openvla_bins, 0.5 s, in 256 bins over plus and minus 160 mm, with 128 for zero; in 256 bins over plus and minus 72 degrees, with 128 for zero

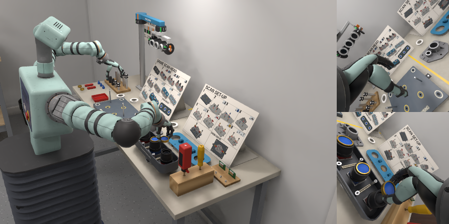R -18 117 1457, -1 89 46, 70 -32 64, 37, tips 13 13 104, 18 63 105, 4 63 105. L -310 -202 1845, -1 89 45, -91 19 -38, 71, tips 13 3 105, 18 -81 106, 3 -82 105. Base. Camera 1746, 1 -89 -46

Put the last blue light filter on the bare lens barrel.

135 158 131 128 128 128 72 129 125 129 128 131 129 128 129 128 128 128 128 128 128 128 226 128 128 128 128 128 128 128 128 128 128 128 128
